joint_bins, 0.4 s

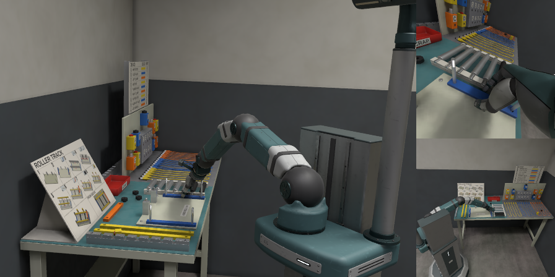R joints 102 66 60 13 38, -71 -763 27, 33 -24 -91, -67 -74 -4, 16, tips 16 26 125, 15 68 126, 7 45 63. Torso joints 645. Base. Camera 932 738 628, -59 -79 -19, -81 59 4

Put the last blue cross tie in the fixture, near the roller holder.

128 109 133 141 128 47 128 128 128 129 125 128 128 127 131 128 128 128 128
